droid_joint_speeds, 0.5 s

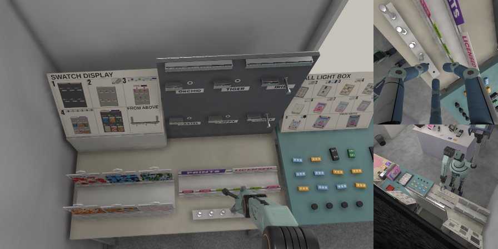R joints 4 29 127 -3 5 59, 435 -37 163, 24 -3 -97, 48 -87 15, 35, tips 0 -26 147, 22 13 147, -22 13 146. Torso joints 309. Base. Camera 207 200 1425, 41 -2 -91, -5 -100 0

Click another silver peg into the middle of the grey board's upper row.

[-0.04, 0.40, -0.30, 0.11, 0.35, -0.08, 0.75, 0.000, 0.000, 0.000, 0.000, 0.000, 0.000, 0.000, 0.000, 0.000, 0.000, 0.000, 0.000, 0.000]
